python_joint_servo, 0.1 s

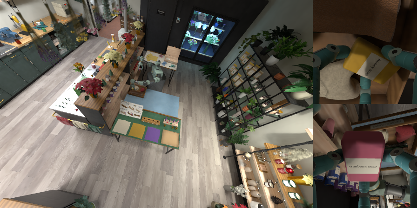R joints 99 37 -49 122 -126 133 115, 410 -119 364, 32 32 -89, -30 93 22, 53, tips 0 -37 146, 29 15 146, -29 16 146. L joints 95 20 -110 64 -105 91 18, 618 152 61, -1 0 -100, 100 4 0, 53, tips 0 36 146, 29 -16 146, -30 -16 146. Torso joints 317. Base. Camera 946 1730 1896, -32 -47 -82, -93 33 18
right.servo_j([1.735, 0.644, -0.851, 2.128, -2.192, 2.326, 2.007])
right.gripper.move(0.053)
right.move_thumb(0.000, -0.037, 0.146)
right.move_index(0.029, 0.015, 0.146)
right.move_middle(-0.029, 0.016, 0.146)
left.servo_j([1.657, 0.342, -1.914, 1.119, -1.827, 1.585, 0.307])
left.gripper.move(0.053)
left.move_thumb(0.000, 0.036, 0.146)
left.move_index(0.029, -0.016, 0.146)
left.move_middle(-0.030, -0.016, 0.146)
torso.move(0.317)
base.move(0.000, 0.000, 0.000)

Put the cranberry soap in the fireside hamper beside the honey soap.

right.servo_j([1.736, 0.644, -0.850, 2.127, -2.191, 2.327, 2.007])
right.gripper.move(0.038)
right.move_thumb(0.001, -0.022, 0.141)
right.move_index(0.016, 0.001, 0.140)
right.move_middle(-0.022, 0.010, 0.144)
left.servo_j([1.646, 0.344, -1.914, 1.122, -1.832, 1.572, 0.315])
left.gripper.move(0.038)
left.move_thumb(-0.001, 0.021, 0.141)
left.move_index(0.019, -0.008, 0.142)
left.move_middle(-0.014, -0.002, 0.139)
